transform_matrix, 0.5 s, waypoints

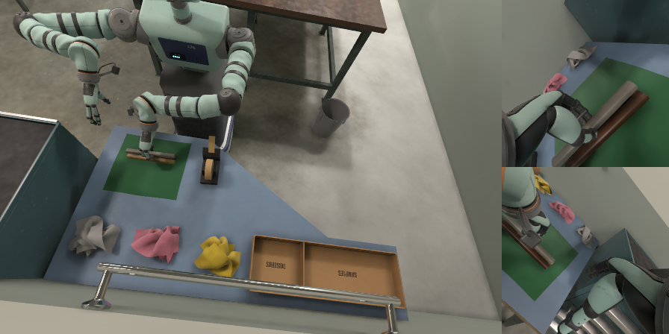R 471 -236 147, 0 0 -100, 100 0 0, 81, tips 13 -10 103, 18 89 104, 3 90 105. L 555 -64 39, 0 0 -100, -100 -3 0, 14, tips 12 -26 104, 17 -52 104, 3 -52 105. Base. Camera 961 297 875, -44 5 -90, -12 99 11
right matrix: -0.002 1.000 -0.003 0.471 1.000 0.002 0.002 -0.236 0.002 -0.003 -1.000 0.147; gripper: 0.081; thumb: 0.013 -0.010 0.103; index: 0.018 0.089 0.104; middle: 0.003 0.090 0.105
left matrix: 0.029 -1.000 -0.001 0.555 -1.000 -0.029 0.004 -0.064 -0.004 0.001 -1.000 0.039; gripper: 0.014; thumb: 0.012 -0.026 0.104; index: 0.017 -0.052 0.104; middle: 0.003 -0.052 0.105
base: 0.000 0.000 0.000

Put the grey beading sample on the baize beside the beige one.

right matrix: -0.002 1.000 -0.003 0.471 1.000 0.002 0.001 -0.236 0.001 -0.003 -1.000 0.147
left matrix: 0.029 -1.000 -0.001 0.556 -1.000 -0.029 0.004 -0.063 -0.004 0.001 -1.000 0.039; gripper: 0.000; thumb: 0.012 -0.041 0.100; index: 0.017 -0.044 0.102; middle: 0.004 -0.045 0.102
